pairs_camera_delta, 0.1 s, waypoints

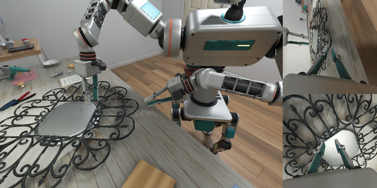R -229 20 643, -6 91 41, -40 36 -84, 40. L 38 38 669, -83 38 41, 54 74 40, 17. Camera 479, -6 -82 -57

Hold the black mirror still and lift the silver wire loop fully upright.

R: position x=+68 y=+31 z=-20 rotation rx=+9.8 ry=-12.6 rz=-15.5 | L: position x=+63 y=-43 z=-41 rotation rx=+0.1 ry=+0.2 rz=-0.3
